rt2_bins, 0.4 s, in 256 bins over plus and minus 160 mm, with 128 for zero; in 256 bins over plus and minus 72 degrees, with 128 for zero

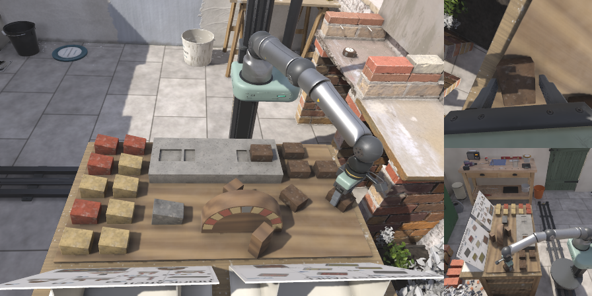R 744 201 44, 0 0 -100, 58 -82 0, 72. Base. Camera 1343 -287 858, -71 8 -70, 5 100 7

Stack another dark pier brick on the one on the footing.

0 128 128 121 128 128 128 149 128 128 128
